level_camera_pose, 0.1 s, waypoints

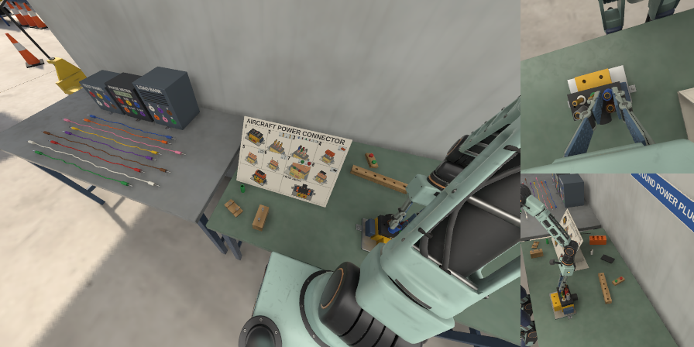R 465 565 201, -8 96 -25, -94 1 33, 23. Base. Camera 698, 0 81 59, 100 0 0
R616641300492596475406501533023 B500500500

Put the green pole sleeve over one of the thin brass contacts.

R614631303
